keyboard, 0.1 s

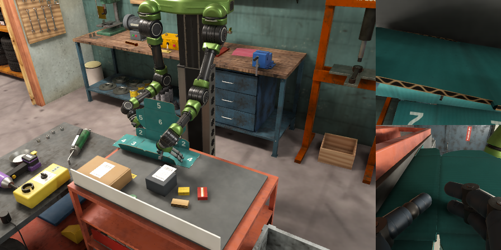R -279 1061 1736, 79 3 -62, 11 -99 9, 15, tips 0 -16 145, 12 15 147, -12 17 146. L -150 1117 1502, 21 90 38, -91 4 41, 126, tips 0 74 145, 12 -73 147, -12 -72 147. Base. Camera 1968, -2 52 86, 100 4 0

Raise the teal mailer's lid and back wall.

R> a7 f3 s10 i3 j6 middle 0 0 1 L> x12
